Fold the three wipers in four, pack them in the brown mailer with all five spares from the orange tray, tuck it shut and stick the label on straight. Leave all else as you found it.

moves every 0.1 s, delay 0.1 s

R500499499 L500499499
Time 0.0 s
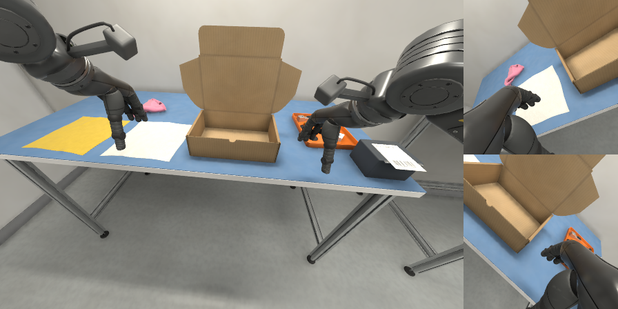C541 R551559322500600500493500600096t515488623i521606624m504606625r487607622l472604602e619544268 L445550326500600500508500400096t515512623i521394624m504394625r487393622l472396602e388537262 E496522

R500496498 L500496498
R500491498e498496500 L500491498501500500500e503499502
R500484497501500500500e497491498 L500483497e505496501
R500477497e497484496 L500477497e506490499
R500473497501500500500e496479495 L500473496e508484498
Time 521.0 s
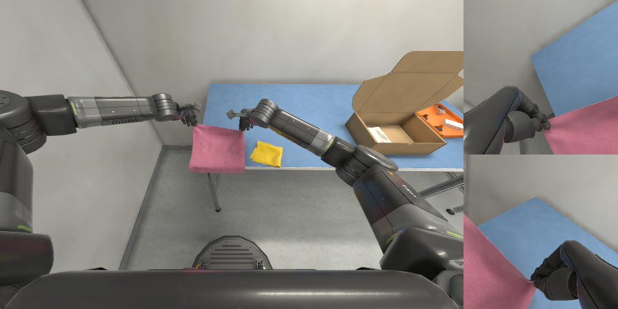C554 R512626376484598508490490599000t513545623i522549625m503550626r488547622l473549609e586588300 L458622379514598510500510401000t513443620i521455624m503448627r487453622l473451610e398549298 E500552

hold
hold
L500498499
hold
hold
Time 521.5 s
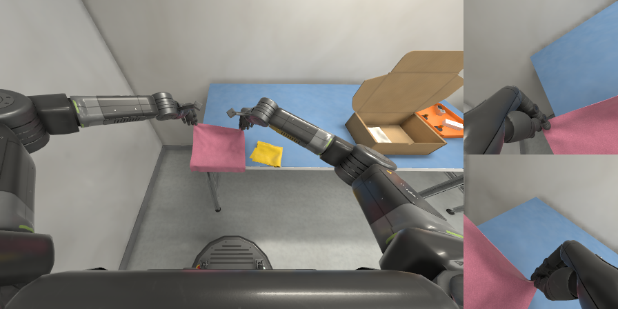C554 R512626378484598509490490599000t513545623i522549625m503550626r488547622l473549609e586588301 L458623381514598510500510401000t513443620i521455624m503448627r487453622l473451610e399549299 E500552

hold
hold
hold
hold
hold
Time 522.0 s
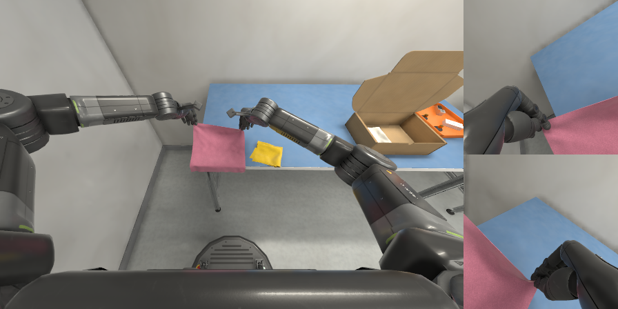C554 R512626378484598509490490599000t513545623i522549625m503550626r488547622l473549609e586588301 L458622381514598510500510401000t513443620i521455624m503448627r487453622l473451610e399549299 E500552

R500498494502500500500 L500498494501500500500
R500497489503500501500e508501496 L500497488503500499500
R500497484505500501500 L500496482505500499500
R500497482506500500500 L499495479506499500500
R499497480507500500500 L500494477507500500500e485503488
R500497479507500501500 L500495476507500500500
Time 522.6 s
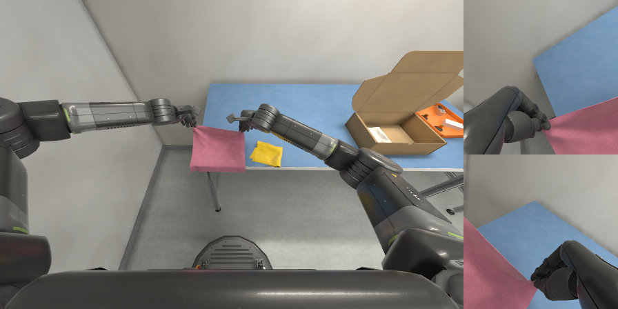C554 R512625373483598515490484598000t513545624i522549625m503550626r488547622l473549609e590589298 L458621375515598516500516401000t513443620i521455624m503448627r487453622l473451610e394550295 E500552

R501497478508500501500 L500495475508500500500
R501497477509500501500 L500496473509500500500
R500499476510500501500 L500498472510500500500
R500502475510500501500 L500502470510500500500
R500506475510500501500e510513484 L500506470510500500500e488517486
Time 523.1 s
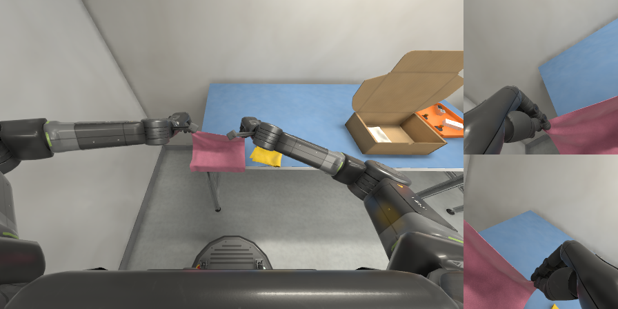C554 R512624363482594529491470595000t513545624i522549625m503550626r488547622l473549609e595594292 L458619364515594530500530405000t513443620i521455624m503448627r487453622l473451610e386555288 E500552

R501508476511500501500e509513482 L501509470511500500500e490518487
R500511476511499501500 L501512471511500500500e492521487
R501511477511500501500 L501513472511500500500e494522488
R500513479510500501500 L500515474510500500500e496521490
R500514480510500501500 L500517476510500500500e498521491
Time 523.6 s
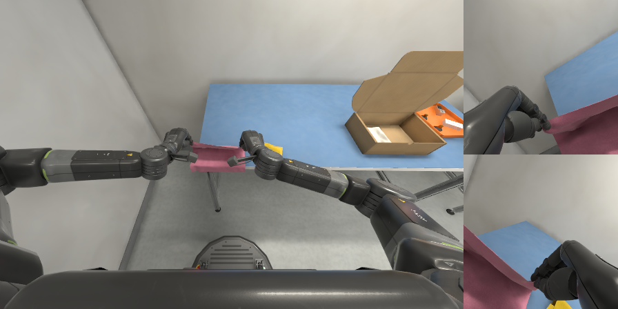C554 R512628353480588543491454589000t513545624i522549625m503550626r488547622l473549609e599602283 L458623352515588545500545411000t513443620i521455624m503448627r487453622l473451610e381564281 E500552

R500515482509500501500 L500519478510500500500e500521493
R501515483509500500500 L501519480509501500500
R501514485507500500500 L501519481507501500500
R501513486505500501500 L501517484505500499500
R500512488504500501500 L500517486504500500500
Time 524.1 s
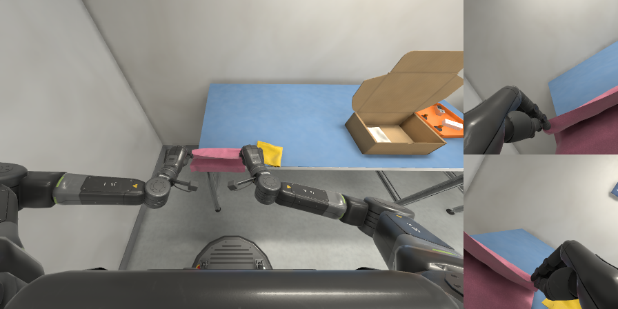C554 R512634345480580557492441580000t513545624i522549625m503550626r488547622l473549609e600609274 L458632341515580559500559419000t513443620i521455623m503448627r487453622l473451610e381574278 E500552

R500512489503500500500 L500516488503500500500
R500509490503500500500 L500514490502500500500
R500508491 L501512491502500500500
L501507495
hold
